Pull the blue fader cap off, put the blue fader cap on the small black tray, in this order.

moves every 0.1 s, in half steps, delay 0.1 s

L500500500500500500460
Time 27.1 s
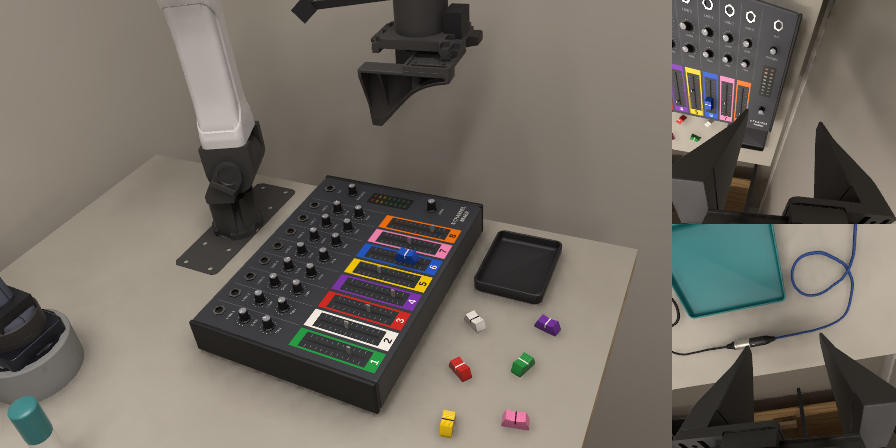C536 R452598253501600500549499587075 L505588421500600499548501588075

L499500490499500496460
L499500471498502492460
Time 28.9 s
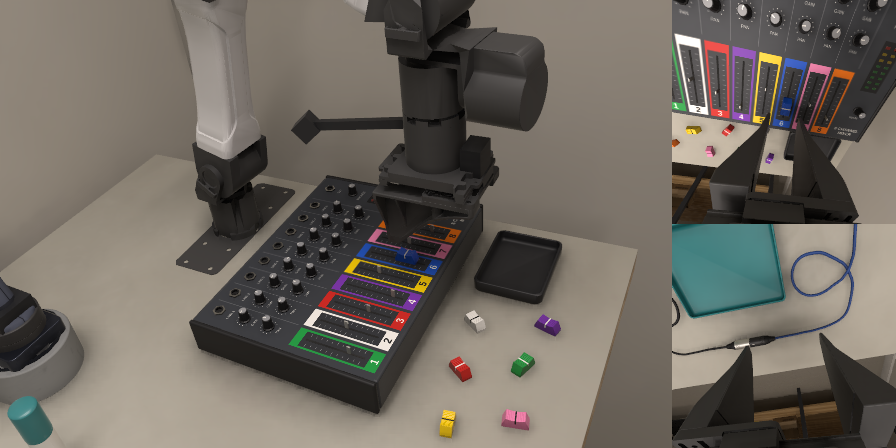C536 R452598253501600500549499587075 L504606384500600500553500585030

L502512499
L503528497
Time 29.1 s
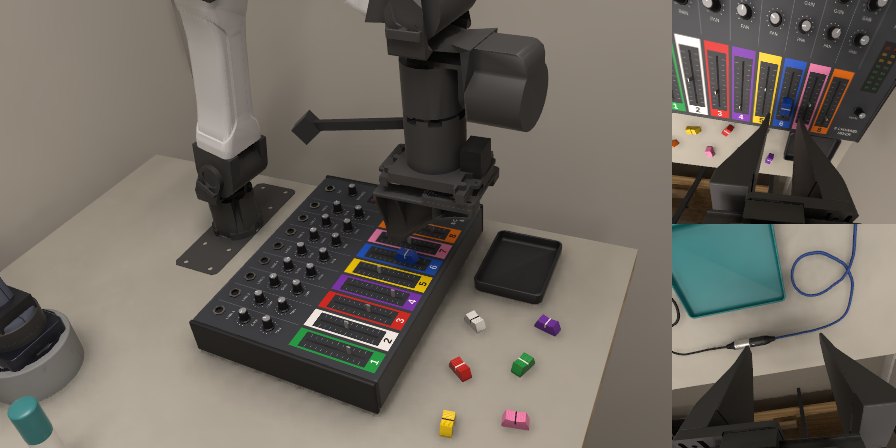C536 R452598253501600500549499587075 L504607384500600500552500585030

L503538497
L504538499
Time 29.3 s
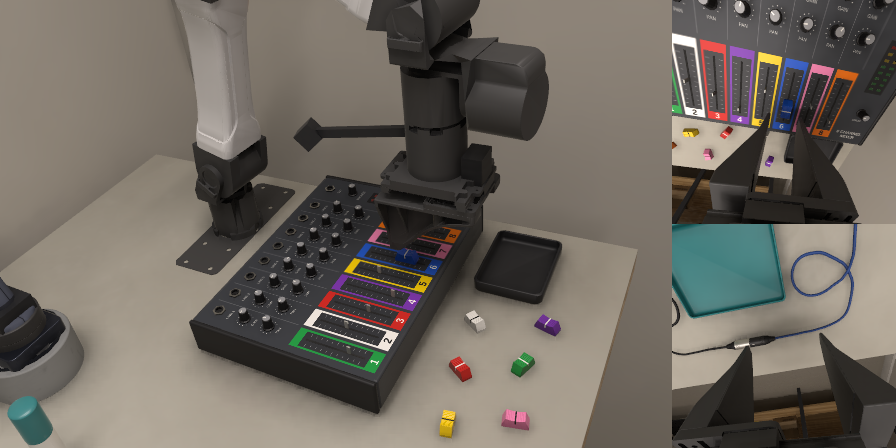C536 R452598253501600500549499587075 L504609383499600499549501587030

L502532501
L502524501
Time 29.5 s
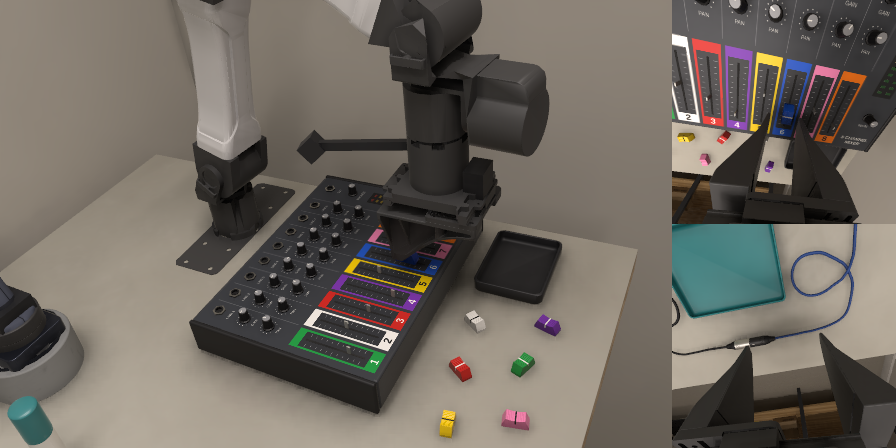C536 R452598253501600500549499587075 L504612383500600499551501586030

L502516501
hold
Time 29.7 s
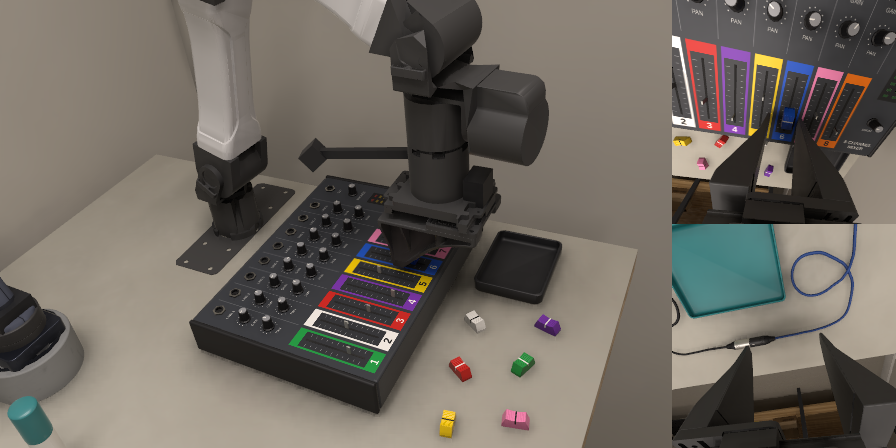C536 R452598253501600500549499587075 L504614383500600500553500585030

hold
L501502502500500500470
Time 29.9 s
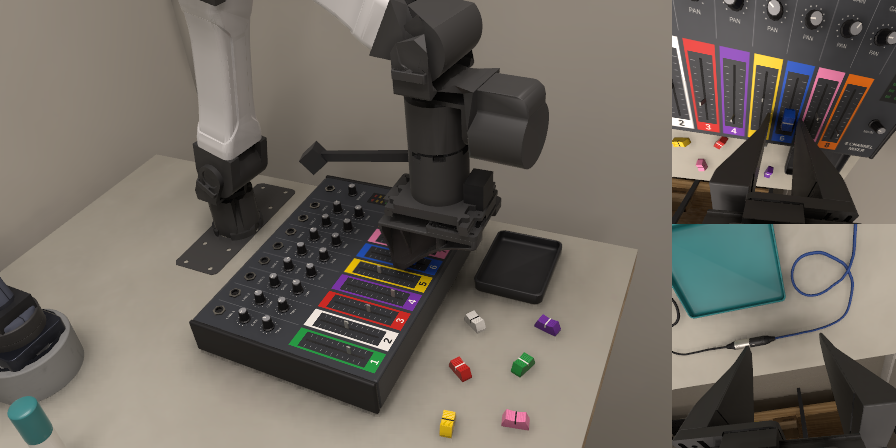C536 R452598253501600500549499587075 L504614383500600500553500585030

hold
hold
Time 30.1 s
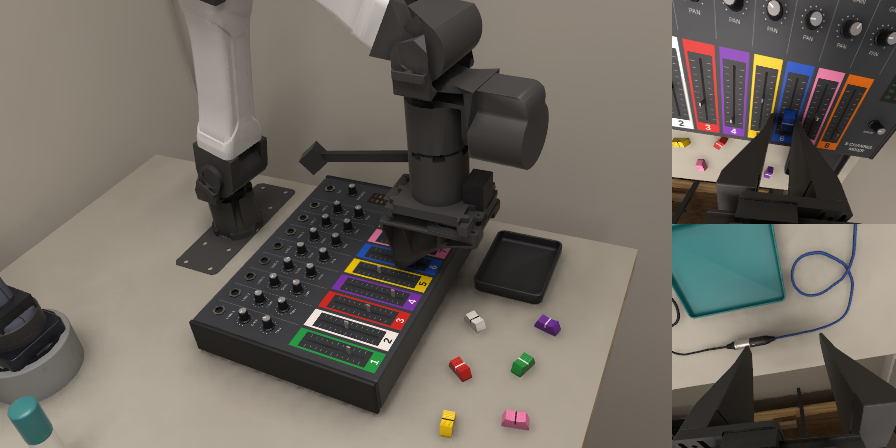C536 R452598253501600500549499587075 L505614384500600501553499585011

hold
L499502496
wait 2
L498494499
L498488501500500500500
L498480501
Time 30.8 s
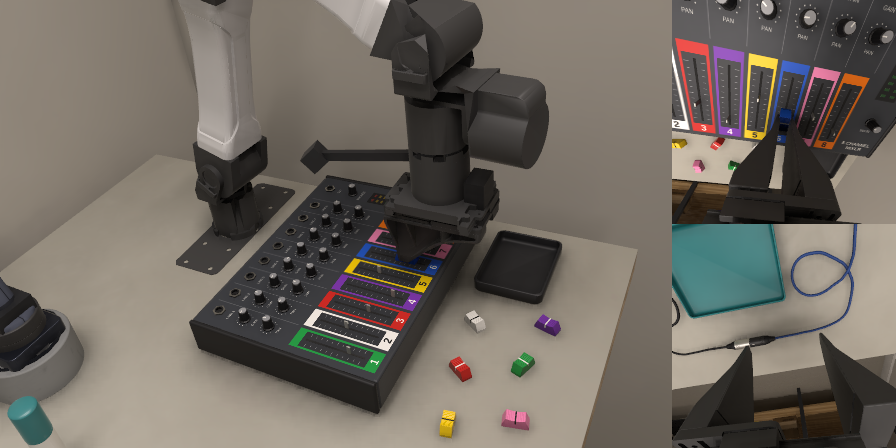C536 R452598253501600500549499587075 L505614384500600501553499585010

L498474501
L498466501
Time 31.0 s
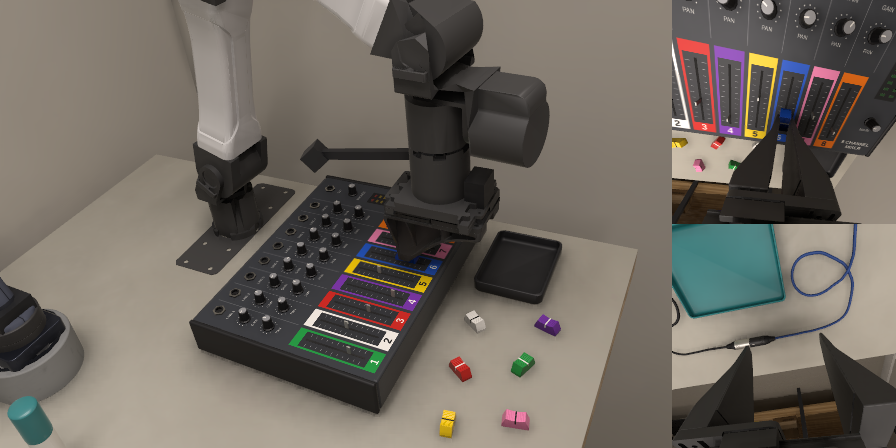C536 R452598253501600500549499587075 L505613384501600501553499585010

L498464501
L498462499
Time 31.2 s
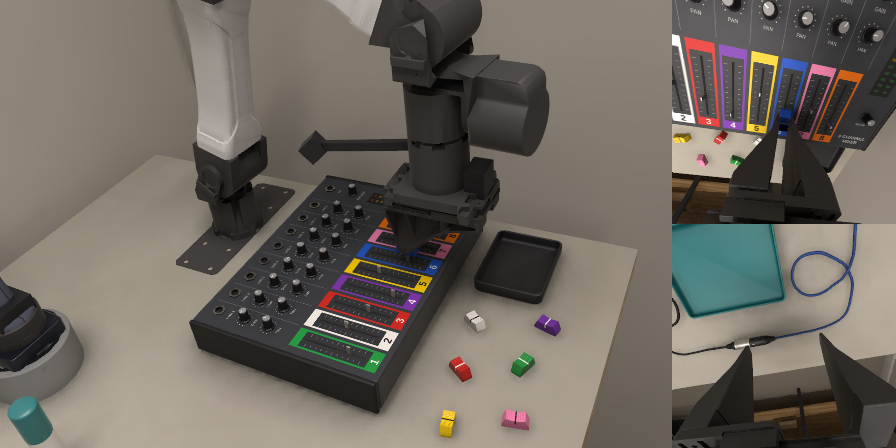C536 R452598253501600500549499587075 L505609384501600501553499585010

L500464500
L500474500
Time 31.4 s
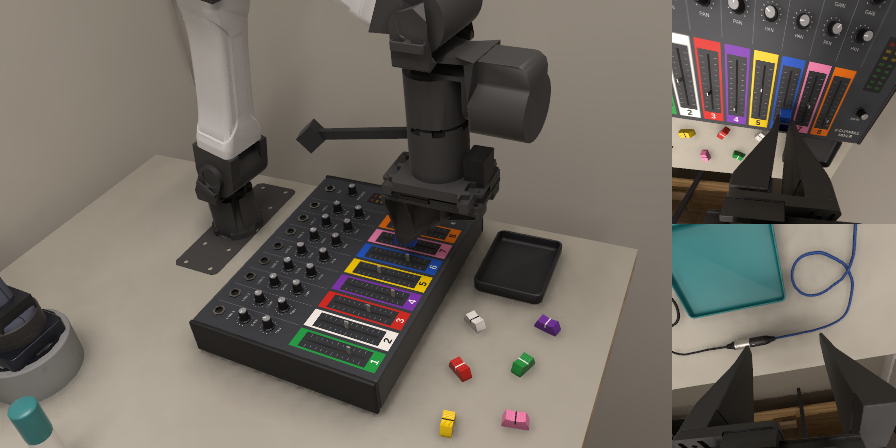C536 R452598253501600500549499587075 L505606384500600501553499585010

hold
hold
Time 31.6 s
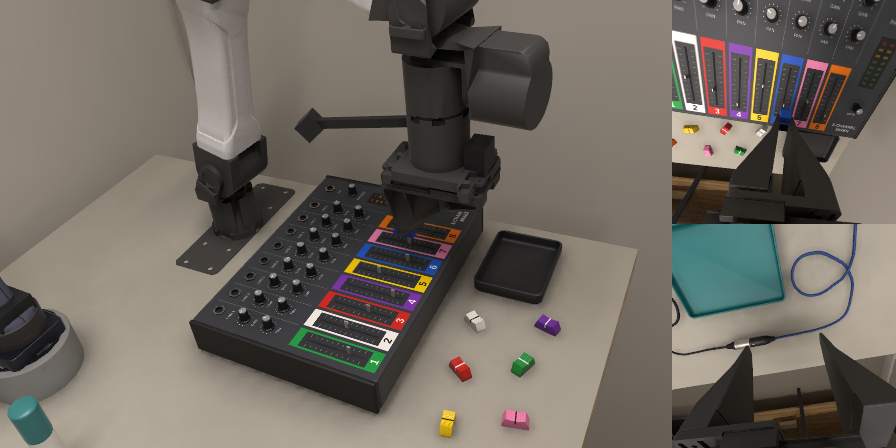C536 R452598253501600500549499587075 L505604384500600501553499585010

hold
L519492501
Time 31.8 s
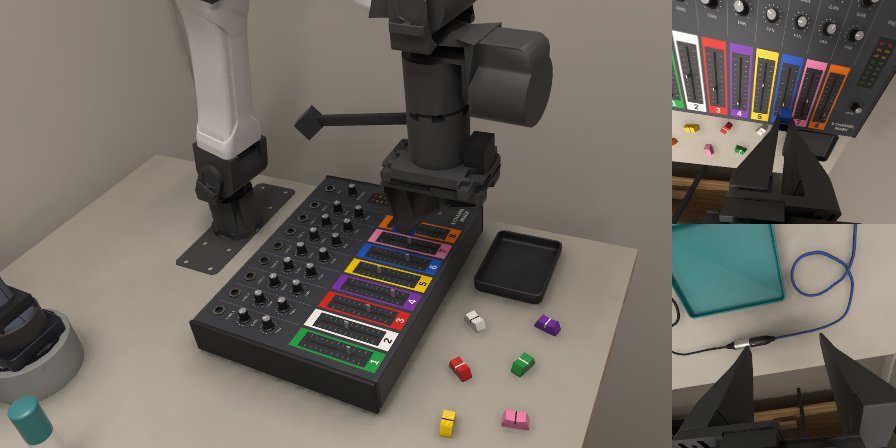C536 R452598253501600500549499587075 L505604384500600501553499585010

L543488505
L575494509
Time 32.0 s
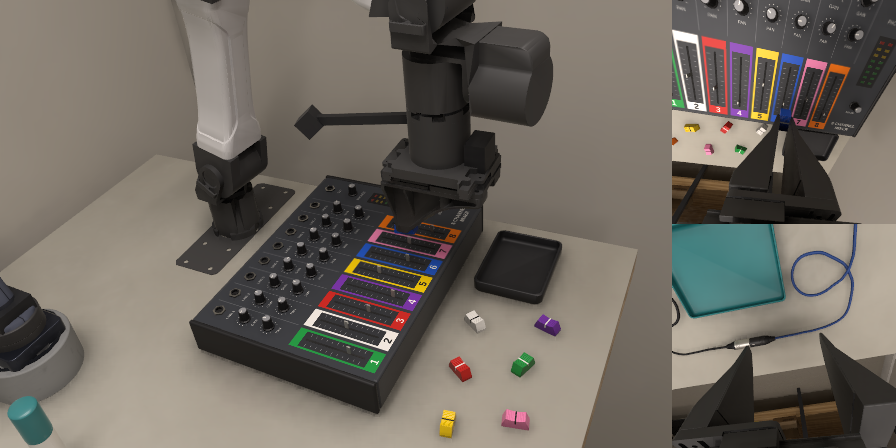C536 R452598253501600500549499587075 L507603384501600501553499585010

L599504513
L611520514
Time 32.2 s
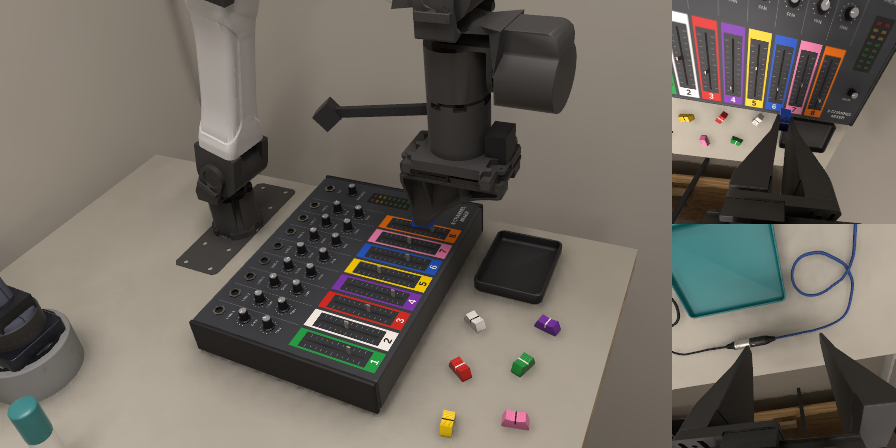C536 R452598253501600500549499587075 L514603385501600501553499585010

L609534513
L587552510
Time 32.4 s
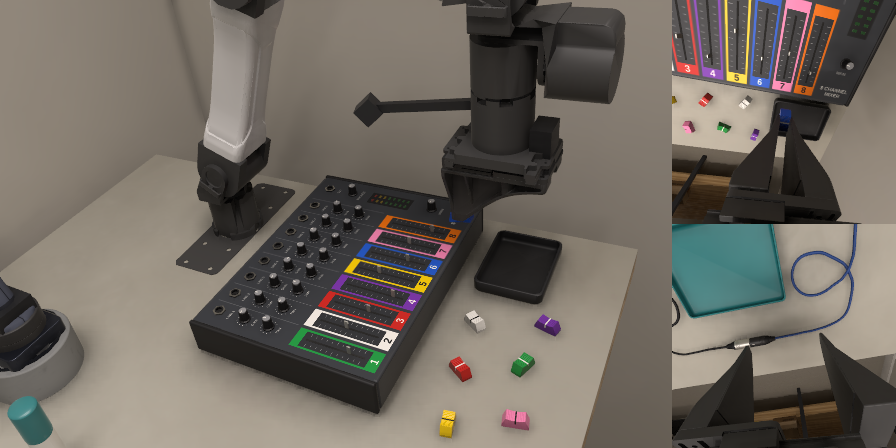C536 R452598253501600500549499587075 L525605387501600501553499585010

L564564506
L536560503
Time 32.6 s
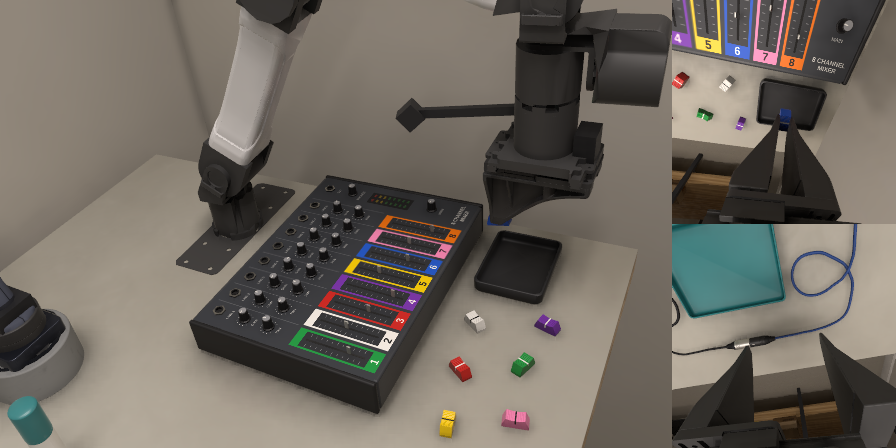C536 R452598253501600500549499587075 L533610387501600501553499585010

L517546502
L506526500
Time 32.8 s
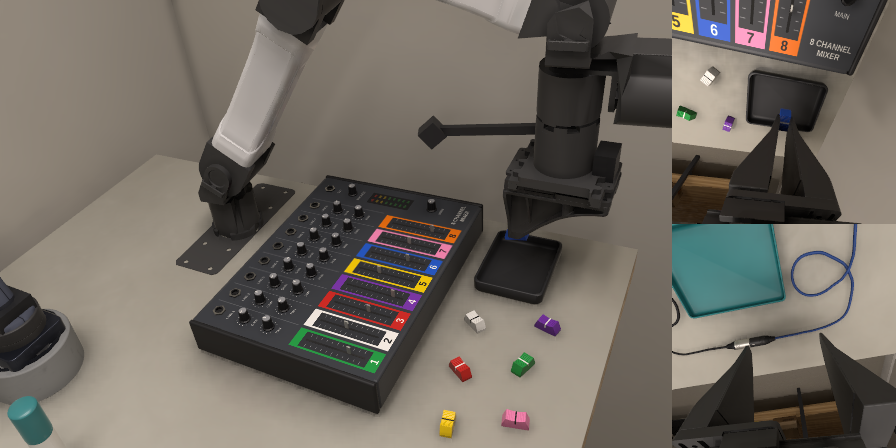C536 R452598253501600500549499587075 L536615388501600501553499585010

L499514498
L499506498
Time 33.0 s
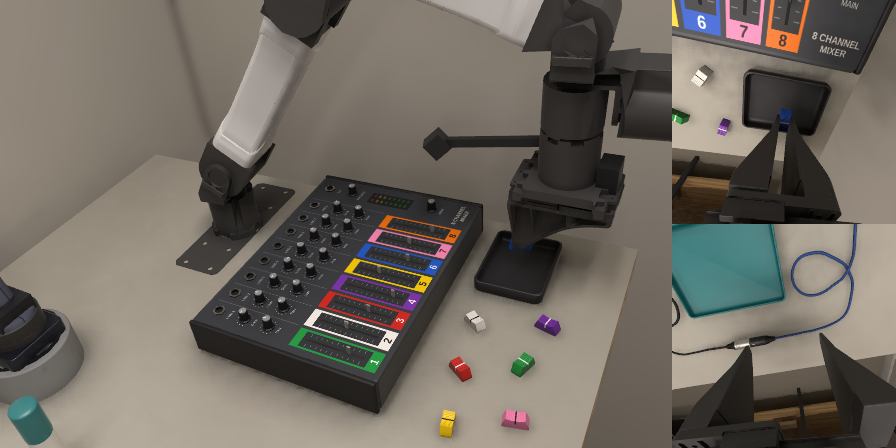C536 R452598253501600500549499587075 L537617388501600501553499585010

hold
L499504498
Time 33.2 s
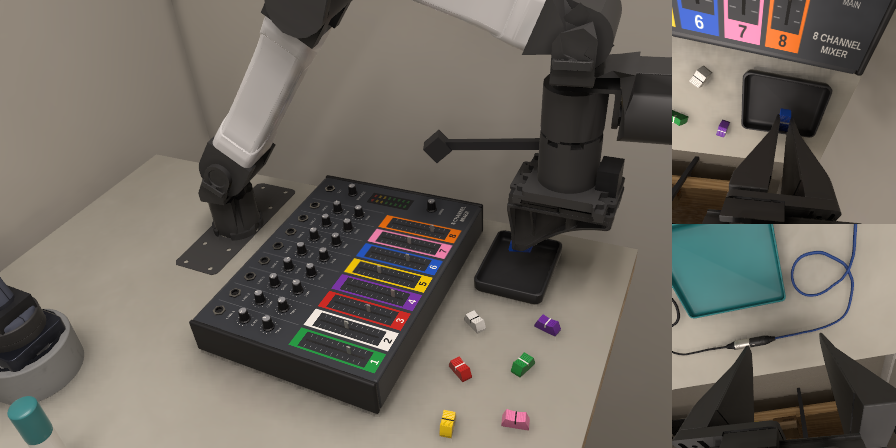C536 R452598253501600500549499587075 L536617388501600501553499585010

L499516498
L498530501
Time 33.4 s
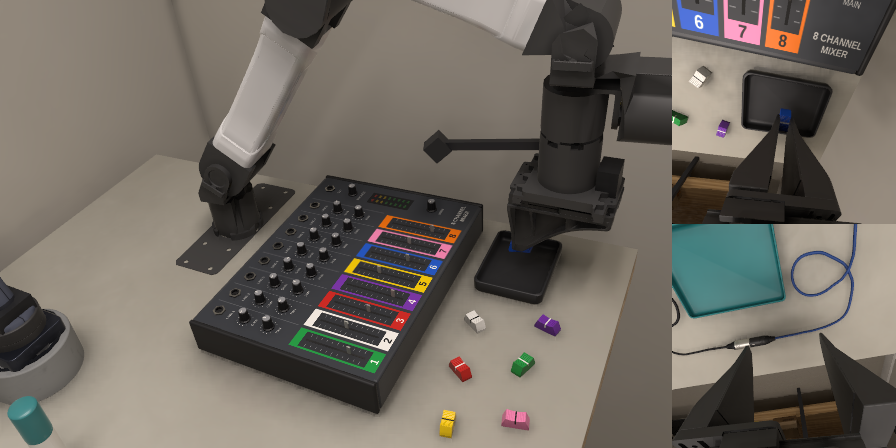C536 R452598253501600500549499587075 L536618388501600501553499585010

L498536501500500500500
L499532498
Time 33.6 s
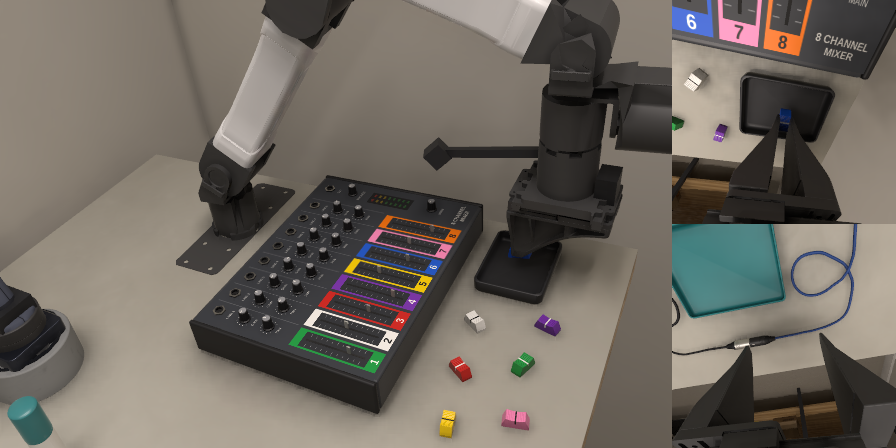C536 R452598253501600500549499587075 L536621388501600501553498585010

L500526500
L500520500
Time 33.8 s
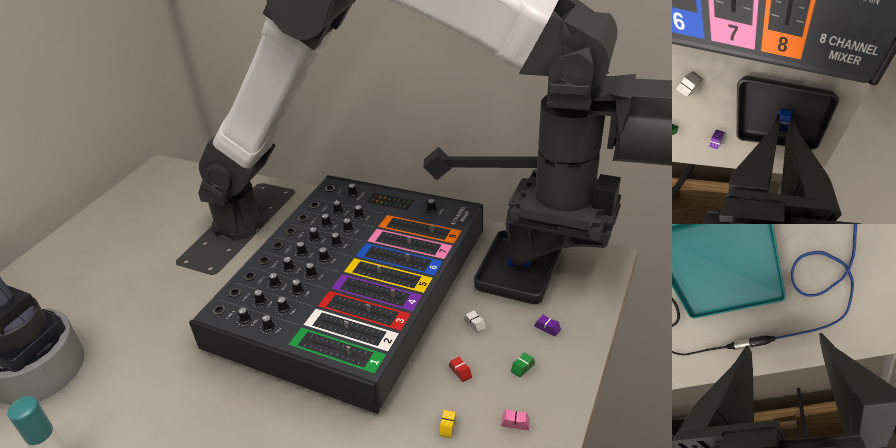C536 R452598253501600500549499587075 L536624388501600501553498585010

hold
L502508499
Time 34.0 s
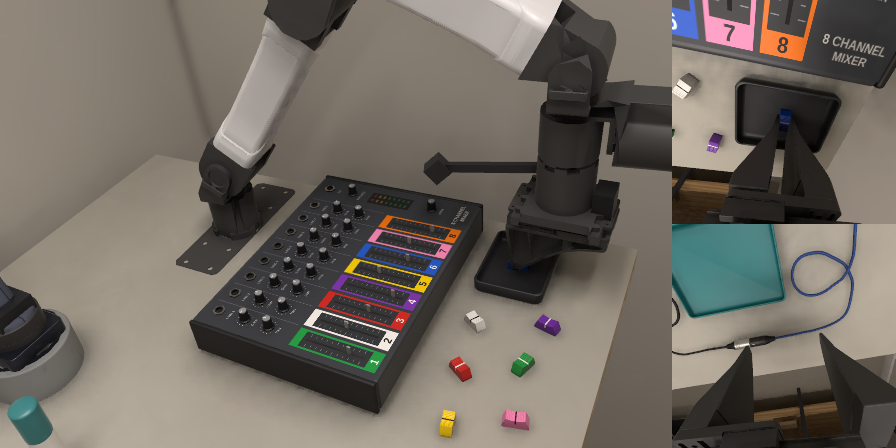C536 R452598253501600500549499587075 L536625388501600501553498585010

hold
hold
L501512498
L501516498
L504516499
L504516499500500500522
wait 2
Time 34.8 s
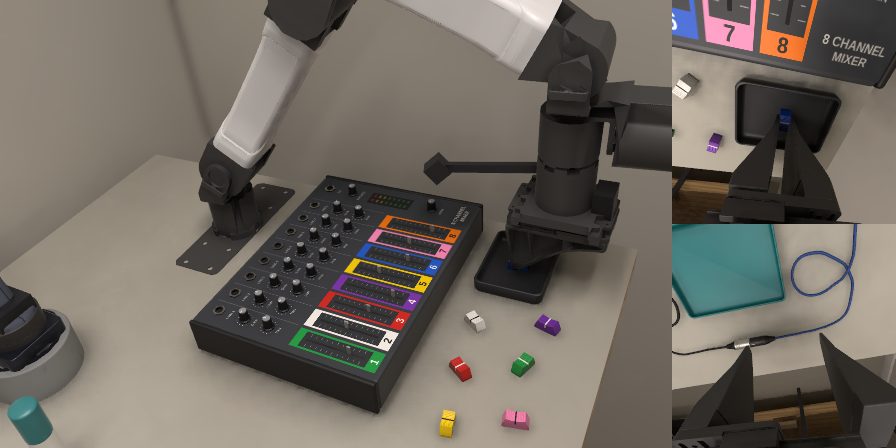C536 R452598253501600500549499587075 L536626388500600502553498585032

hold
L503506497
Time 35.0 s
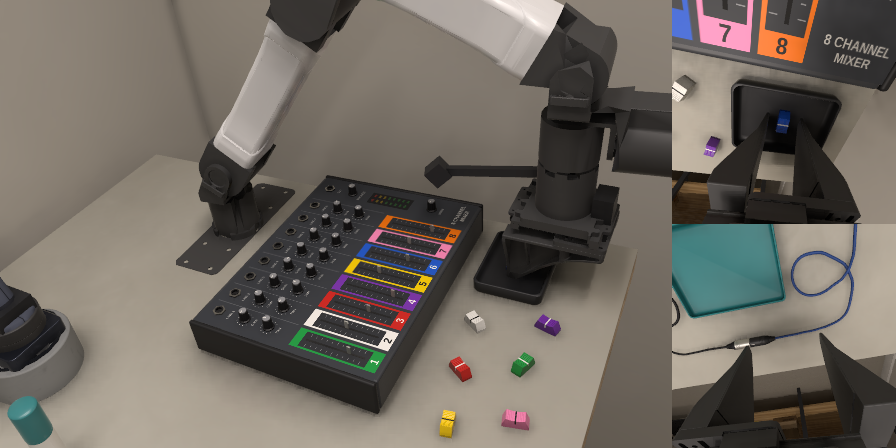C536 R452598253501600500549499587075 L536626388500600502553498585032

L504496499
L502480501
L496450501
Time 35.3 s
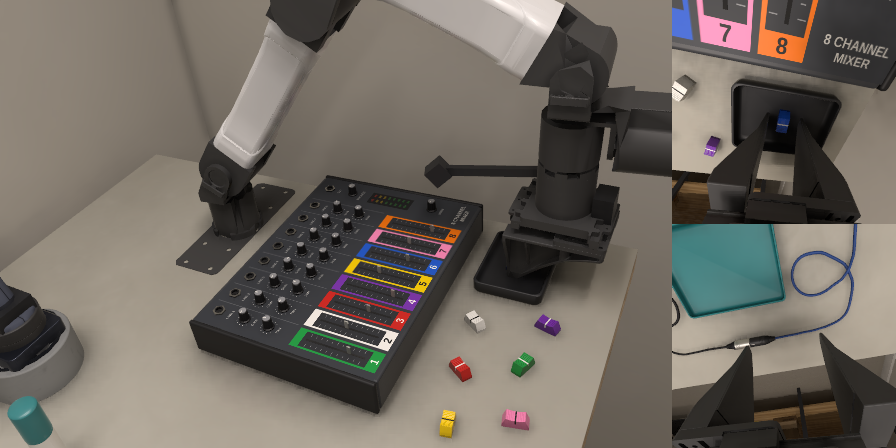C536 R452598253501600500549499587075 L536624388500600502553498585032

L489424505
L477412508
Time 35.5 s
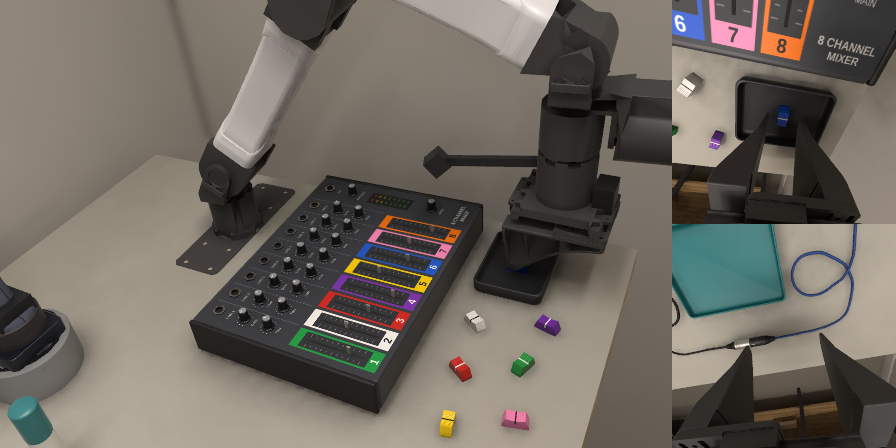C536 R452598253501600500549499587075 L535618389501600502553498585032

L465414509
L464432514
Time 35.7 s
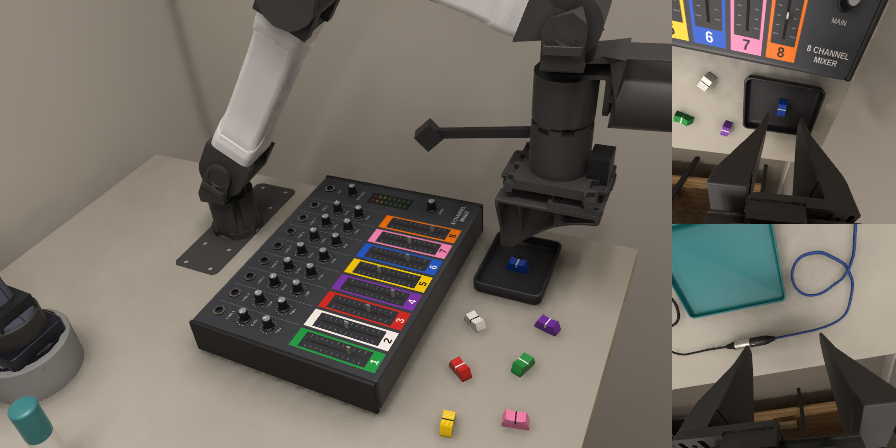C536 R452598253501600500549499587075 L532608390501600502553498585032

L467452515
L478474510
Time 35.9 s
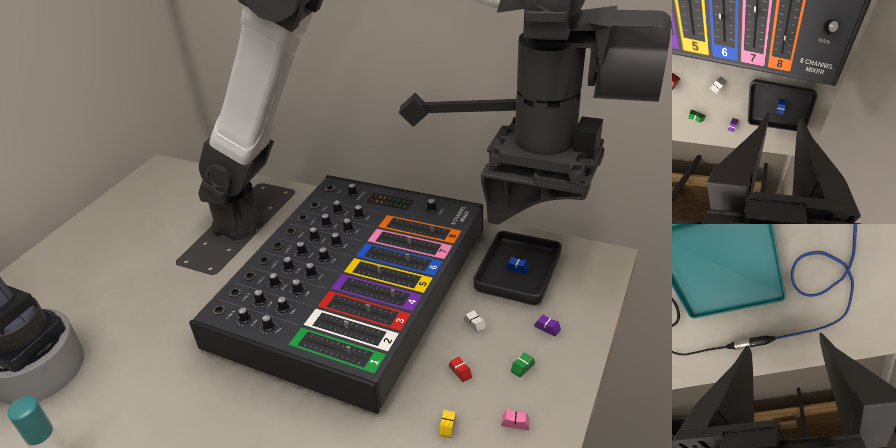C536 R452598253501600500549499587075 L530605391501600502553498585032

hold
hold
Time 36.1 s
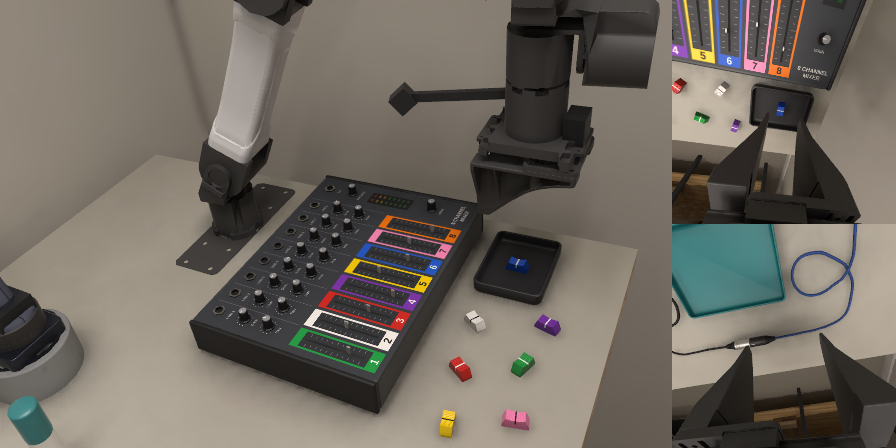C536 R452598253501600500549499587075 L528604391501600502553498585032

hold
hold
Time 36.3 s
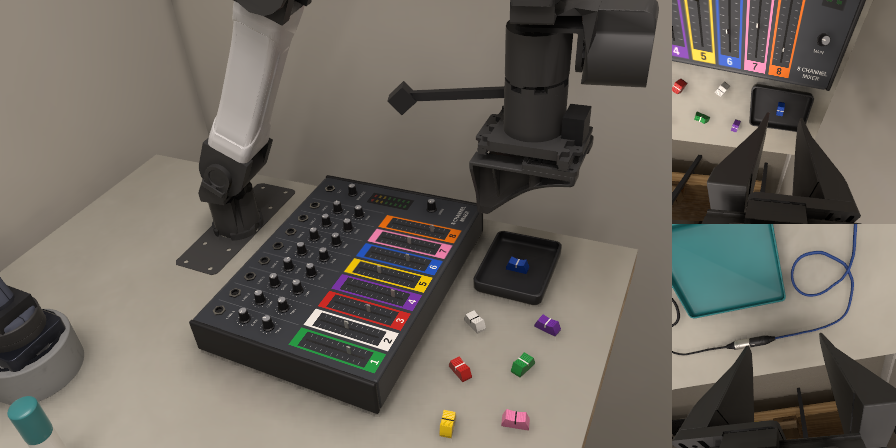C536 R452598253501600500549499587075 L528604391501600502553498585032

hold
hold
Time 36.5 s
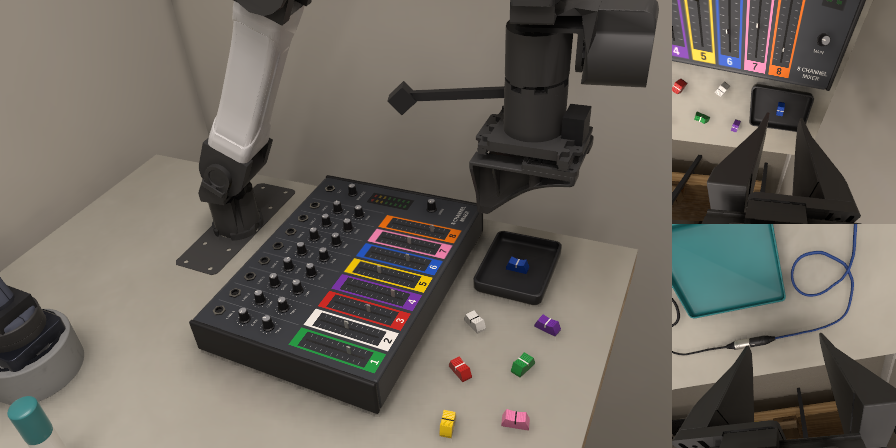C536 R452598253501600500549499587075 L528604391501600502553498585032

hold
hold
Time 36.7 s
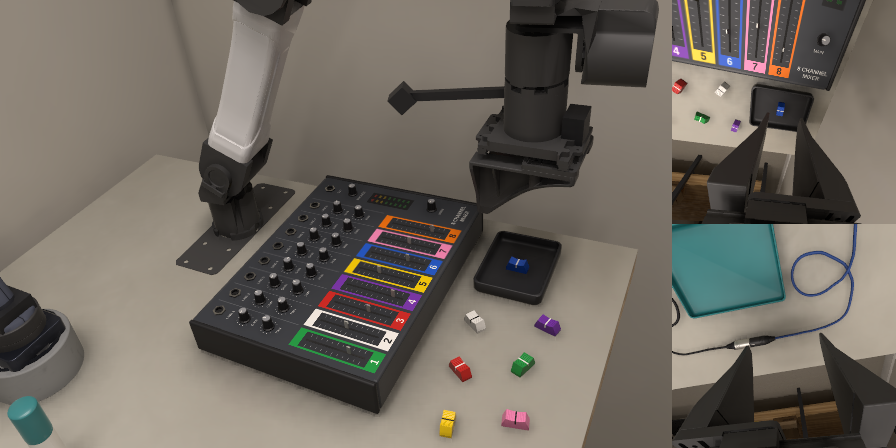C536 R452598253501600500549499587075 L528604391501600502553498585032

hold
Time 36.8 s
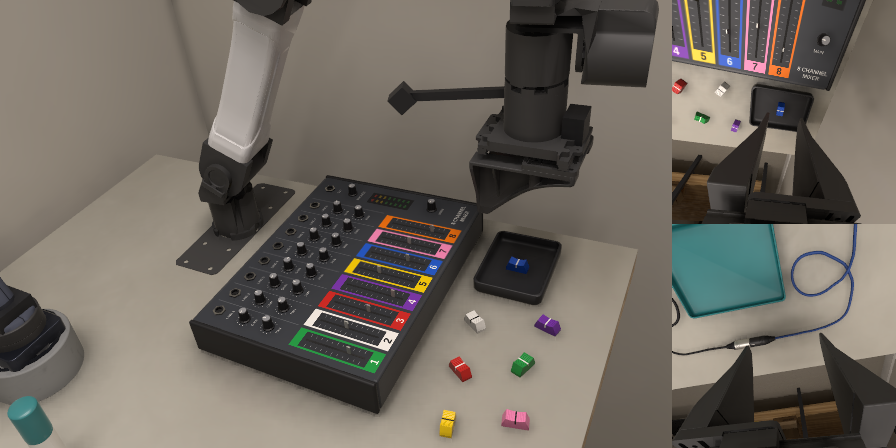C536 R452598253501600500549499587075 L528604391501600502553498585032

hold
hold
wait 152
done
